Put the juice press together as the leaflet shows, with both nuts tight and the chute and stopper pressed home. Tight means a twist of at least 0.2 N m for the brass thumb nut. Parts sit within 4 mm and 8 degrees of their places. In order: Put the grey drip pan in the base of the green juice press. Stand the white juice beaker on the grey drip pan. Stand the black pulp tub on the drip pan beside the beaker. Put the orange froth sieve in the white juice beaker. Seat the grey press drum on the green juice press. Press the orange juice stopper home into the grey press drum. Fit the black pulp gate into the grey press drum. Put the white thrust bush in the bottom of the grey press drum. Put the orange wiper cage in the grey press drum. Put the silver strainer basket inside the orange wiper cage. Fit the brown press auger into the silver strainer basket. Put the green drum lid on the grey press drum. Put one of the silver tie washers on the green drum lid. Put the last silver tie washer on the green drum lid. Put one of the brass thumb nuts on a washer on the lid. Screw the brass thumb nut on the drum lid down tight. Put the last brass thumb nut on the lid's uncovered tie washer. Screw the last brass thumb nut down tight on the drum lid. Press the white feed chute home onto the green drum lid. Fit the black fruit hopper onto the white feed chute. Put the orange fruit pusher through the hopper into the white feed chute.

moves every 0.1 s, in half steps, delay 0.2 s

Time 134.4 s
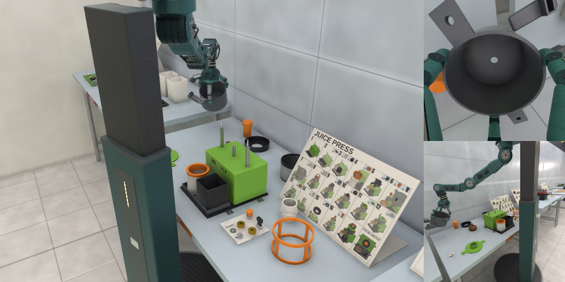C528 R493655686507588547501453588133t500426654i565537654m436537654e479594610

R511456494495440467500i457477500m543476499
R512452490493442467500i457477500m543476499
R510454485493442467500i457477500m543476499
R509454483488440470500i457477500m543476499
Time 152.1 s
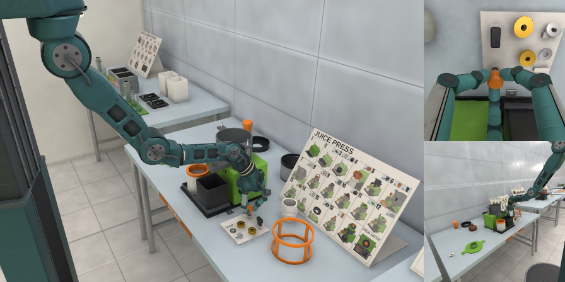C528 R526699506500600500400500497017t500484651i515509651m485509651e450625479

R495418503
R485416505499502503500
R464418513499506503500
R441424520500510500500
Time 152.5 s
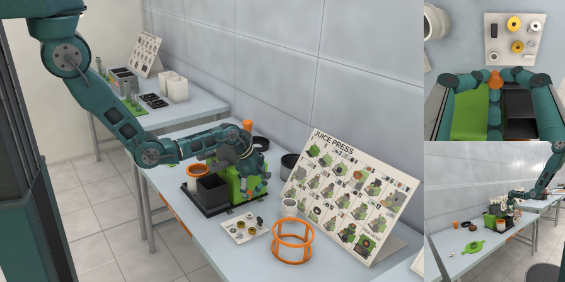C528 R525682506500600500400500498017t500484651i515509651m485509651e447627478

R421430525500514500500
R410432530498518501500
R408438536499520503500
R409446542499522503500
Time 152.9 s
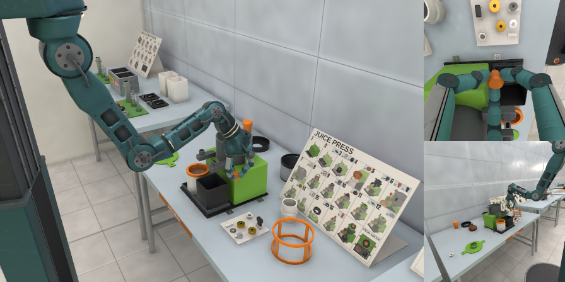C528 R509665511501600500400501508017t500484651i515509651m485509651e439630479

R415462555499526503500
R424478573499528503500
R441490593499530503500t500520489i473486482m527486482
R459500607499528503500i473486482m527486482
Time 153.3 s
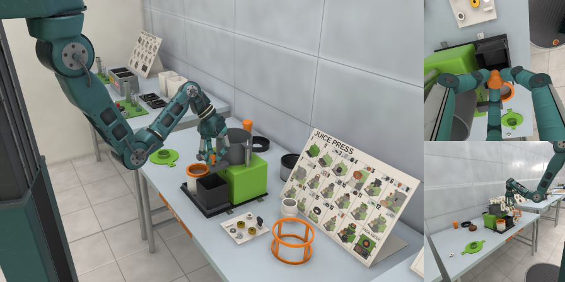C528 R491657523501600500403501526017t500484651i515509651m485509651e434630485

R475508608500526500500i473486482m527486482
R484512599500522500500i473486481m527486481
R490514570501514502500i473486482m527486482
R493512541501508502500t500518490i473486482m527486482
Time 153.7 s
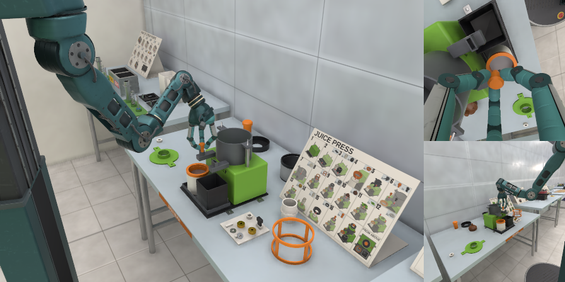C528 R484658546500600499410501544017t500485651i516509651m485509651e436623501

R497506517i473487482m527487482
R500500504502500499500i474487482m527487482
Ri474487483m527487483
Ri474487483m527487482
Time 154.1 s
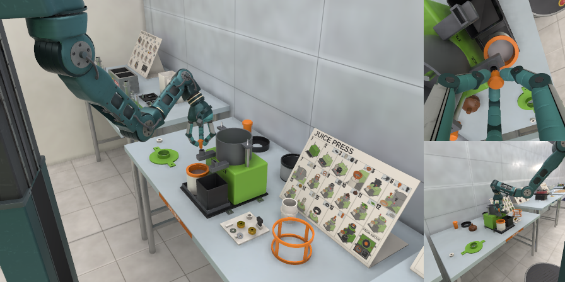C528 R483659551500600500412500547017t500485651i516509651m485509651e436620505

Ri473487482m527487482
R504502498503500501500i473487482m527487482
R505504497i473487482m527487482
R503504496503500501500i473487483m527487482
R502506499i473487483m527487482
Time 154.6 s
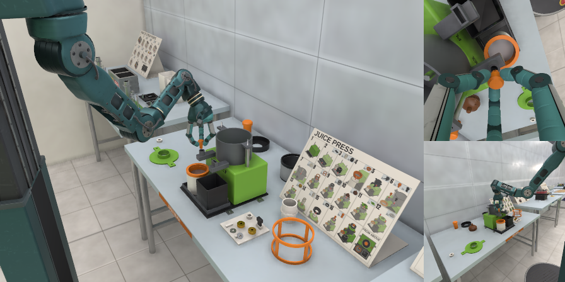C528 R483660551500600501412499547017t500485651i516509651m485509651e436621504

R500510500i473488483m527487482
R500512500i473487482m527488482
R500512500i473488482m527488482
R500508500t500517491i473488482m527488482
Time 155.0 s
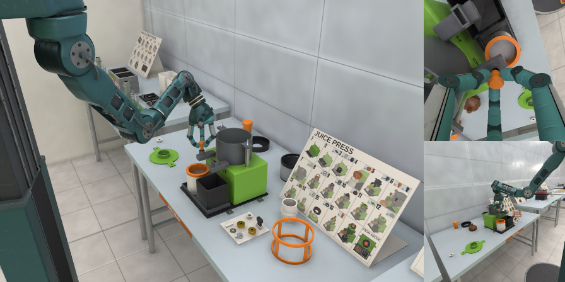C528 R484662551499600502412499547017t500485651i516509651m485509651e436621503

R500504500i473488482m527488482
R500502500i472488482m528488482
Ri472488482m528488482
Ri472488482m528488482
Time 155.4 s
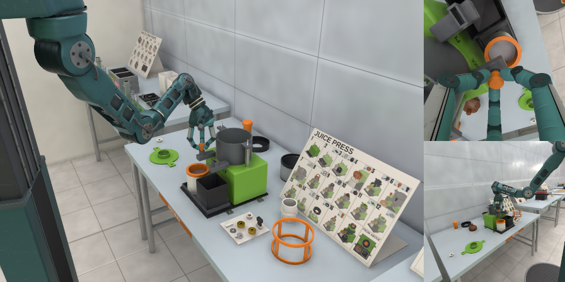C528 R484663551499600502412499547017t500485651i516509651m485509651e436621503

Ri473488483m527488483
Ri473489483m527489483
Ri473489483m527489483
R500506500i472489482m528489482
R500512500i472489482m528489482
R499516498i472489482m528489482
R499516498i472489482m528489482
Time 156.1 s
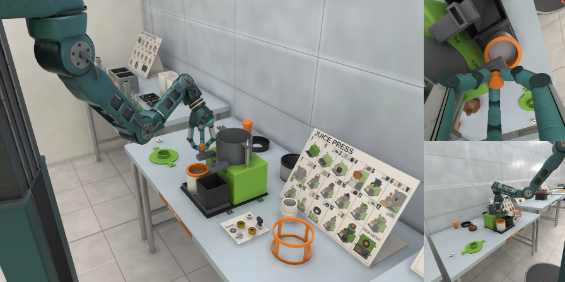C528 R484665551499600502412499547017t500485651i516509651m485509651e436621503

R500516500i472489482m528489482
R500518500i473489483m527489483
R500522500i472489483m528489483
R500522500i472489482m528489482
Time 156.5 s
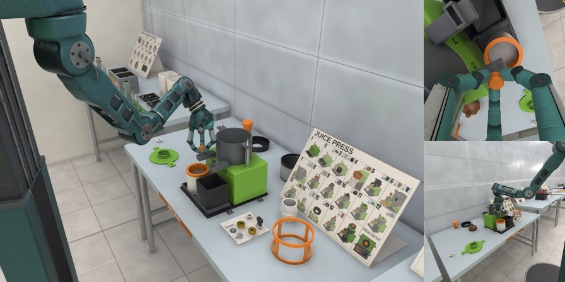C528 R484666551500600502412499547017t500485651i516509651m485509651e436622502

R500520500t500519489i474485483
R499514498
R499506498
R499496498t500520489i473484482m527484481
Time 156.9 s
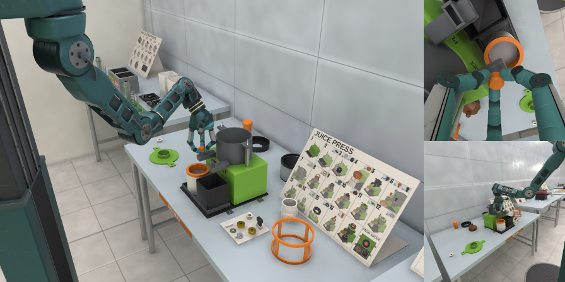C528 R484667551500600503412499547017t500486650i516509651m485509651e436622502

R499492498
R499488498
hold
hold
